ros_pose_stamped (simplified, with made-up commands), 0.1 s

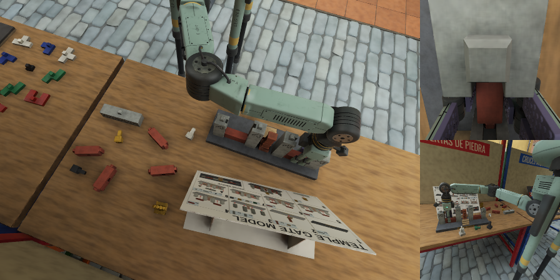R 562 518 52, 0 0 -100, 100 0 0, 27. Base. Camera 891 274 761, -36 -8 -93, -34 94 5
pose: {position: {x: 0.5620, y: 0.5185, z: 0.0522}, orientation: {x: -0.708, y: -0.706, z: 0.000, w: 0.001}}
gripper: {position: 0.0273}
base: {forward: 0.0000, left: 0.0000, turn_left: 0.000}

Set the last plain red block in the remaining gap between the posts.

pose: {position: {x: 0.5619, y: 0.5184, z: 0.0522}, orientation: {x: -0.708, y: -0.706, z: 0.001, w: 0.001}}
gripper: {position: 0.0405}
base: {forward: -0.0002, left: 0.0001, turn_left: 0.000}
